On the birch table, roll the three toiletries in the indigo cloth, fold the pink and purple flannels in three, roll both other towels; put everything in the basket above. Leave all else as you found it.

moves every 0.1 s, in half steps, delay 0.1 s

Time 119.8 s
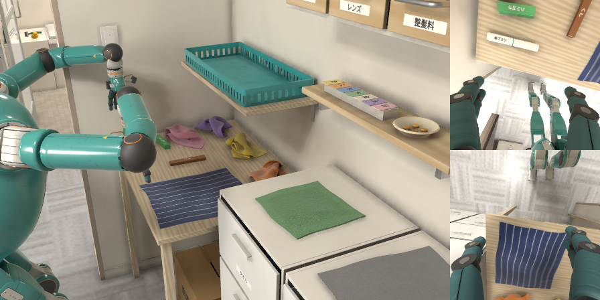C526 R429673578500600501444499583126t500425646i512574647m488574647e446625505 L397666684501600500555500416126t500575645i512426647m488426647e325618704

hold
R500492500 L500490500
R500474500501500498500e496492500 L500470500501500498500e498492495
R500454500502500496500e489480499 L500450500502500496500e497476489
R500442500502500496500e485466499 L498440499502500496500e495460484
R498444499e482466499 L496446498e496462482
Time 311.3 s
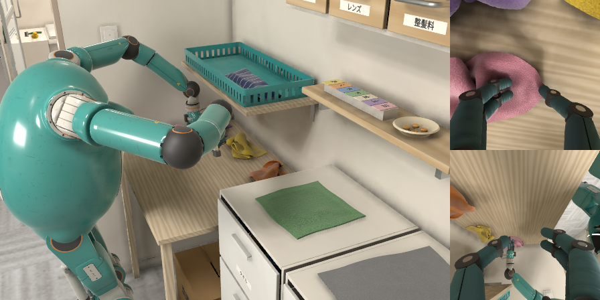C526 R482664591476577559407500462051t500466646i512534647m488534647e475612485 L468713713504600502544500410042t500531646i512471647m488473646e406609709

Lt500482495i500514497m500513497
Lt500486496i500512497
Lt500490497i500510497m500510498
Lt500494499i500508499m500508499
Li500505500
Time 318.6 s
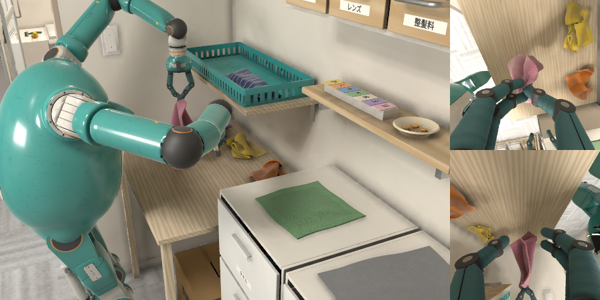C526 R482664591476577559407500462051t500466646i512534647m488534647e475612485 L460639653500600501600500504000t500507643i512491646m488499643e401560694

hold
hold
hold
hold
hold
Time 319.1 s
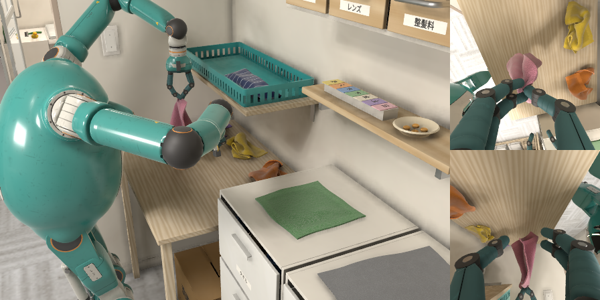C526 R482664591476577559407500462051t500466646i512534647m488534647e475612485 L460639653500600501600500504000t500507643i512491646m488499643e401560694

hold
hold
hold
hold
hold
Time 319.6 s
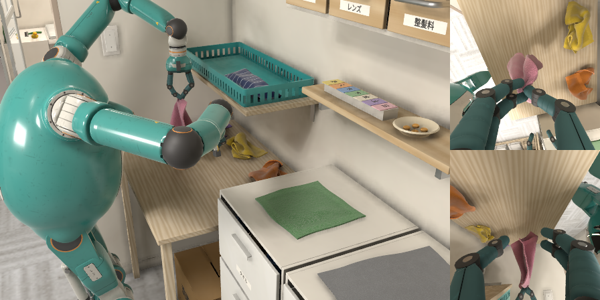C526 R482664591476577559407500462051t500466646i512534647m488534647e475612485 L460639653500600501600500504000t500507643i512491646m488499643e401560694

hold
hold
hold
hold
hold
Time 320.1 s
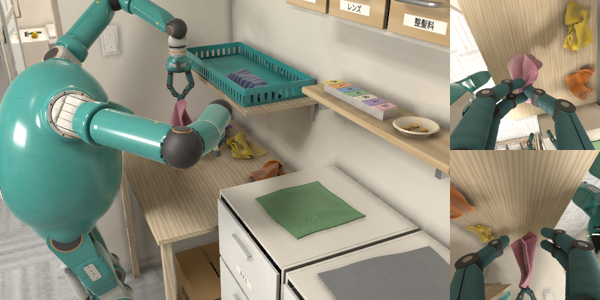C526 R482664591476577559407500462051t500466646i512534647m488534647e475612485 L460639653500600501600500504000t500507643i512491646m488499643e401560694

hold
hold
hold
hold
hold
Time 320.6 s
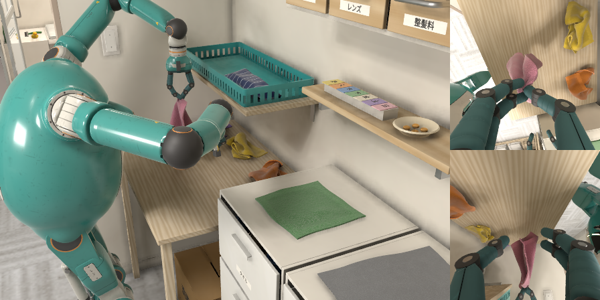C526 R482664591476577559407500462051t500466646i512534647m488534647e475612485 L460639653500600501600500504000t500507643i512491646m488499643e401560694

hold
hold
hold
hold
hold
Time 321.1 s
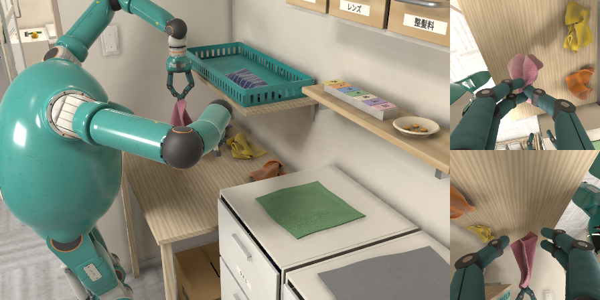C526 R482664591476577559407500462051t500466646i512534647m488534647e475612485 L460639653500600501600500504000t500507643i512491646m488499643e401560694

hold
hold
hold
hold
hold
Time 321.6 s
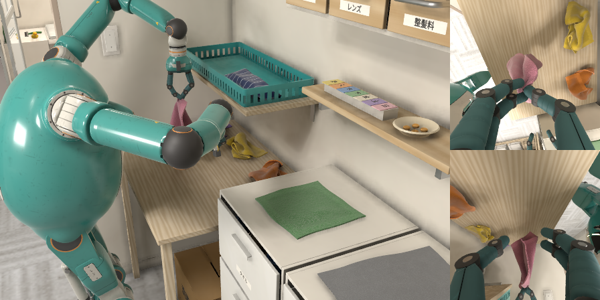C526 R482664591476577559407500462051t500466646i512534647m488534647e475612485 L460639653500600501600500504000t500507643i512491646m488499643e401560694

hold
hold
hold
hold
hold
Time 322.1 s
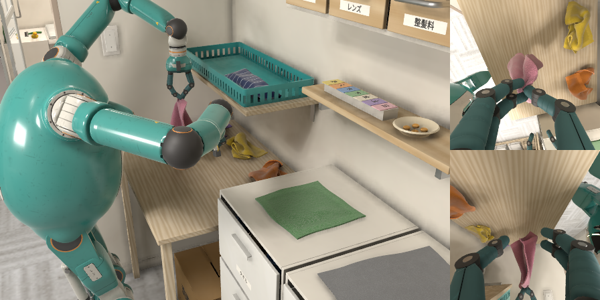C526 R482664591476577559407500462051t500466646i512534647m488534647e475612485 L460639653500600501600500504000t500507643i512491646m488499643e401560694

hold
hold
hold
hold
hold
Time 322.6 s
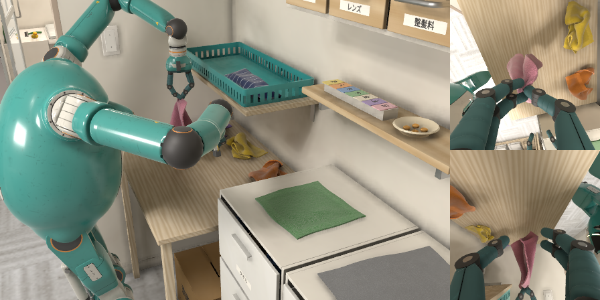C526 R482664591476577559407500462051t500466646i512534647m488534647e475612485 L460639653500600501600500504000t500507643i512491646m488499643e401560694

hold
hold
hold
hold
hold
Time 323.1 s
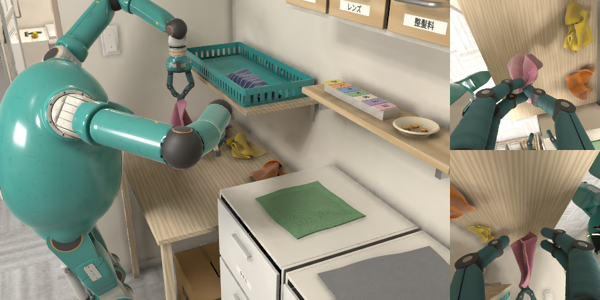C526 R482664591476577559407500462051t500466646i512534647m488534647e475612485 L460639653500600501600500504000t500507643i512491646m488499643e401560694

hold
hold
hold
hold
hold
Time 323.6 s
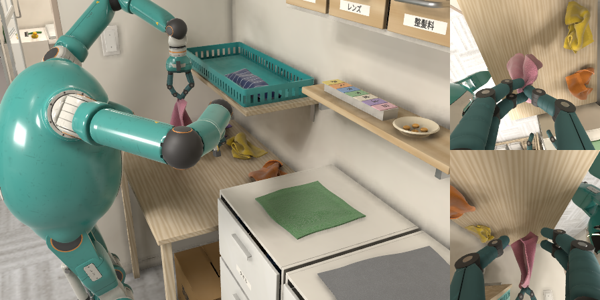C526 R482664591476577559407500462051t500466646i512534647m488534647e475612485 L460639653500600501600500504000t500507643i512491646m488499643e401560694

hold
hold
hold
R495508515511500503500t500502500i500499500m500499500
R490516533519498507500t500501500
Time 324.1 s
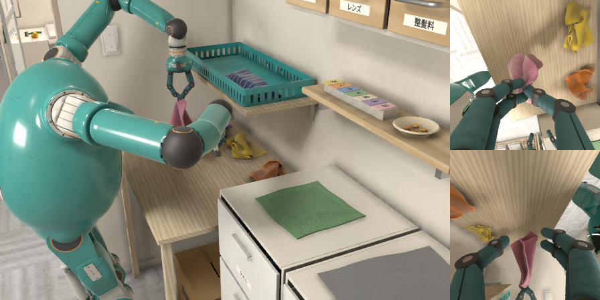C526 R481665593475575562407500462050t500466646i512534647m488533647e475614485 L460639653500600501600500504000t500507643i512491646m488499643e401560694

R486526553521498508500t500505499i500496499m500496499
R482532570521500508500t500501500i500499500m500499500
R479534578521500508500t500504499i500497499m500497499e516558545
R477532579521500508500t500501500i500500501m500500501e514556549
R476528578521500508500t500499500i500499500m500499500
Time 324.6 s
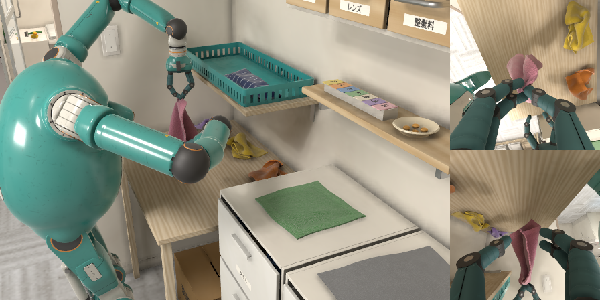C526 R476672612469559575408500461044t500470645i512531646m488531646e479629495 L460639653500600501600500504000t500507643i512491646m488499643e401560694

R477526577518500508500t500499500
R479522575518502505500i500498500m500499500
R479522572519502507500i500499500e497556551
R484516557518500508500t500504499i500497499m500497499
R489512539517500507500t500500501i500499500m500499500
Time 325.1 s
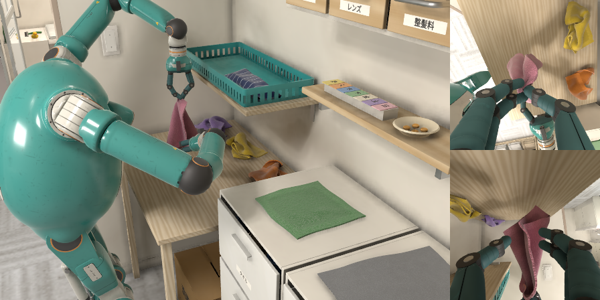C526 R470678632465542584408500461043t500469645i512530647m488530647e479645509 L460639653500600501600500504000t500507643i512491646m488499643e402560694

R496506520t500504499i500497499m500497499
R498502504t500499500i500500501m500500501
R500498500
R500500500501500501500
Rt500499501
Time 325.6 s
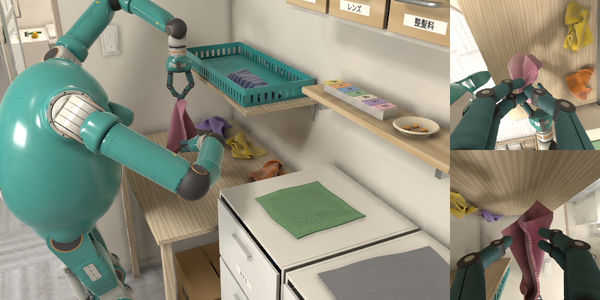C526 R469679634464537586408500462042t500470645i512529647m488529647e477649510 L460639653500600501600500504000t500507643i512491646m488499643e401560694

R499500499500500500500
hold
R500500500
R500502503t500501500i500498500m500498500
R494504511t500502500i500499500
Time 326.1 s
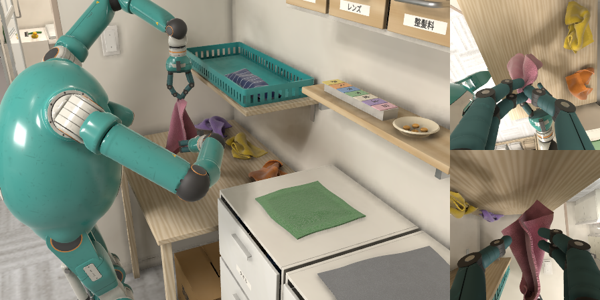C526 R469679634464537586408500462042t500470646i512529647m488529647e477650511 L460639653500600501600500504000t500507643i512491646m488499643e401560694

R489506521t500501500
R483510532t500505499i500496499m500496499
R479512540t500503500i500497500m500497500
R481510536t500506499i500495499m500495499
R486508526t500501500i500499500m500499500e507494523
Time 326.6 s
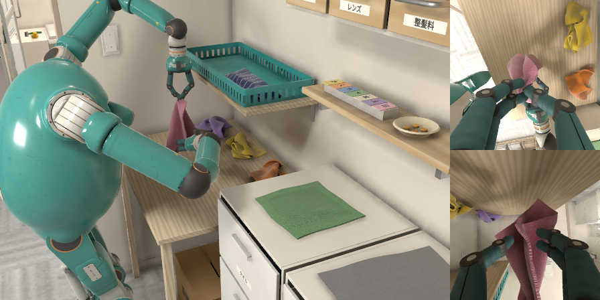C526 R465681643464537586408500461034t500474645i512525647m488525647e478652518 L460639653500600501600500504000t500507643i512491646m488499643e401560694

R494504514e506492513
Re503496503
Rm500501500
Rm500499500
Rt500504499i500497499m500497499
Rt500502500i500498500m500498500
Rt500506499i500496499m500496499
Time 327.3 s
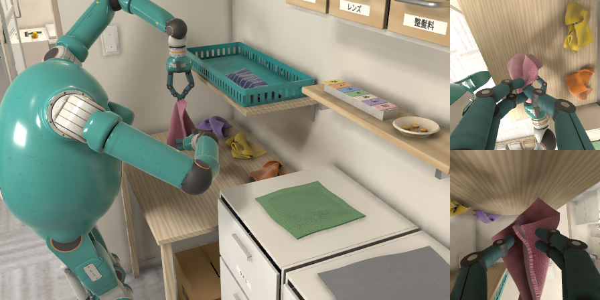C526 R464682644464537586408500462030t500476645i512524646m488523646e478651520 L460639653500600501600500504000t500507643i512491646m488499643e401560694

Rt500502501i500498501m500498501
Rt500502500i500498500m500498500
Rt500507498i500494499m500494499
Rt500502500i500498500m500498500
Ri500497500m500498500
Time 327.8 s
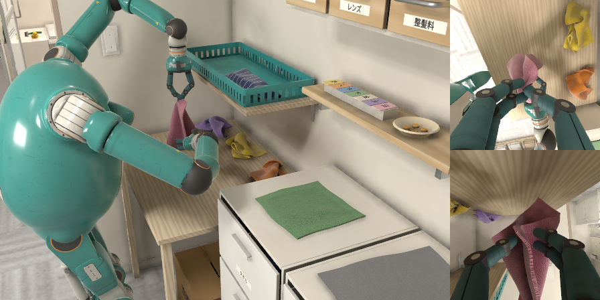C526 R464682644464537586408500462020t500482644i512519646m488519646e478651520 L460639653500600501600500504000t500507643i512491646m488499643e401560694

Rt500501500i500499500m500499500
Rt500501501i500498501m500498501
Rt500502500i500499500m500499500
Rt500507498i500495499m500495499
Rt500502499i500498499m500498499
Rt500506498i500495498m500495498
Rt500498501i500501500m500501500
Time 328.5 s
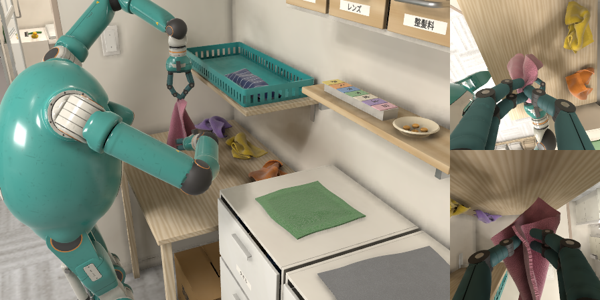C526 R464682644464537586408500462009t500487644i512514645m488514645e478651520 L460639653500600501600500504000t500507643i512491646m488499643e401560694

Rt500503499i500497499m500497499
Rt500508497i500494498m500494498
Rt500512495i500490497m500490497
Rt500497502i500501502m500501502
Rt500496503i500502502m500502502
Rt500503500i500497500m500498500
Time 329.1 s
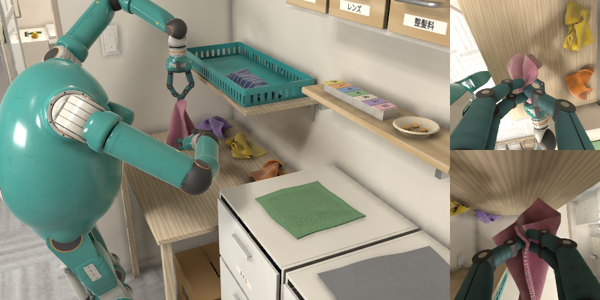C526 R464682644464537586408500462004t500490644i512511646m488511645e478651520 L460639653500600501600500504000t500507643i512491646m488499643e401560694

Rt500512495i500491496m500491496
Rt500513494i500490496m500490496
Rm500492497
Ri500492497
hold
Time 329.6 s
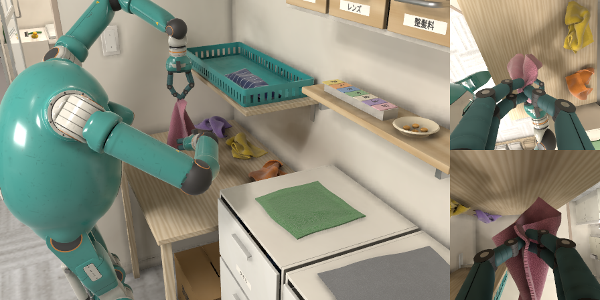C526 R464682644464537586408500462000t500494643i512508645m488507644e478651520 L460639653500600501600500504000t500507643i512491646m488499643e401560694

hold
hold
Ri500492497
hold
hold
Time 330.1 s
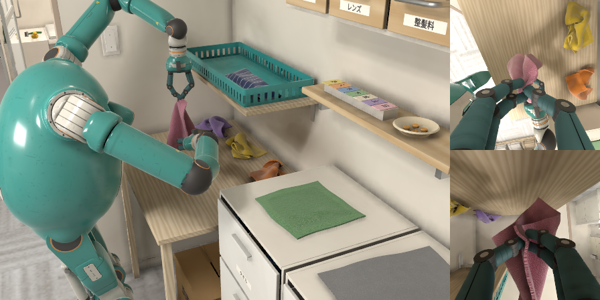C526 R464682644464537586408500462000t500494643i512508645m488507644e478651520 L460639653500600501600500504000t500507643i512491646m488499643e401560694

hold
Rt500510495
hold
hold
R499500499499500499500
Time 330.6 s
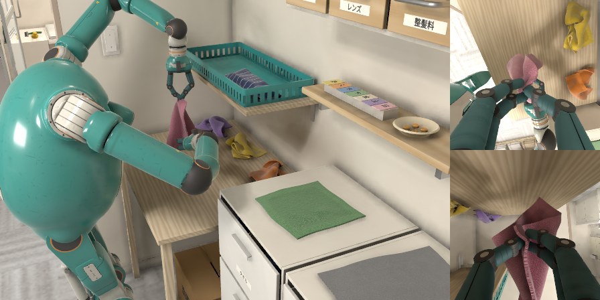C526 R464682644464537586408500462000t500494643i512508645m488507644e478651520 L460639653500600501600500504000t500507643i512491646m488499643e401560694

R502496490492502497500 L499502501496496498500
R505492482483502493500 L496502501492494500500
R507488469482500492500 L493504501490492498500
R508488458481500493500 L492506500490492498500
R508486452481500493500 L490506501490492498500
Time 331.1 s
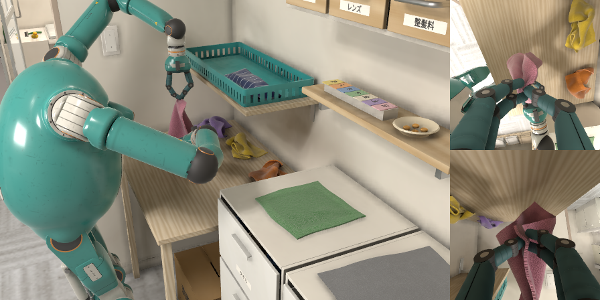C526 R465680638468550580407500462000t500494643i512508645m488507644e484638517 L459640653502600494600499510000t500507643i512491646m488499643e399561697

R508484455482500492500m500493497 L492506500490492498500
R508484461482500492500 L492510500490492498500
R506484465481500493500 L493510498492494500500
R505482466481500493500 L492510497490494498500t500489494
R506480465481498493500 L493512495490492498500
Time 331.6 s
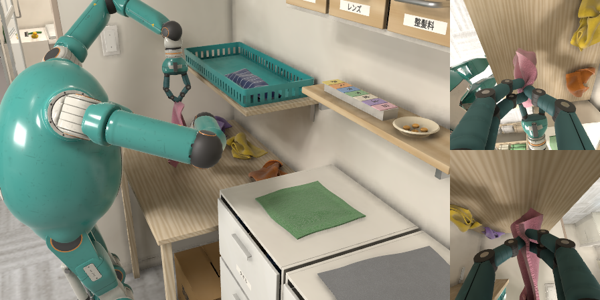C526 R467676626472566570407500463000t500494643i512508645m488507644e486624512 L457643652504599485599498516000t500507644i512491646m488499643e395564701

R505480466481498493500 L495512497490492498500
R505480469481500493500 L495514497490492498500
R506480471482500492500 L493514495492492497500
R503478470482500492500 L495514494492492497500e491502505
R503476470481500493500 L493516493490492498500
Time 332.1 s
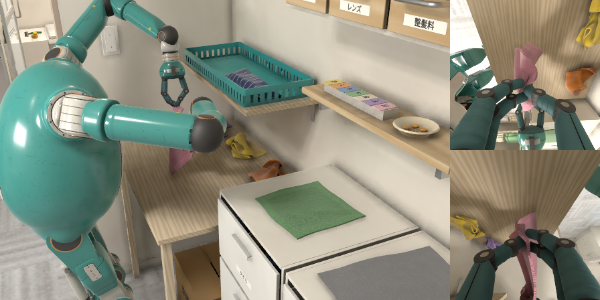C526 R469670617477579557407501462000t500494643i512508645m488507644e487613510 L455647650508597477597498524000t500507643i512491646m488499643e392566704

R503476473481500493500e501456504 L495516491490494498500
R504476475482500492500 L496516490490494498500
R501476475481500493500 L496518490490492498500
R500476473481500493500 L496522487492492500500
R501470475482500492500 L497522484490492498500
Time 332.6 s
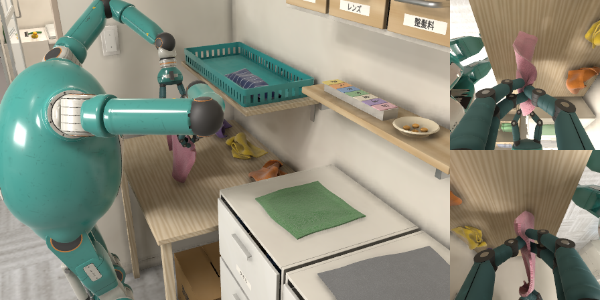C526 R469664609484590541407500463000t500494643i512508645m488507644e487603511 L454652647511594469595499531000t500507643i512491646m488499643e391569706

R501470475481500493500 L497524481490492498500
R500470476481500493500 L498522483492492497500
R501476483481500493500 L498518486492492497500
R501484489483500493500 L499512490490494498500
R499492496489498497500 L500506494494496500500
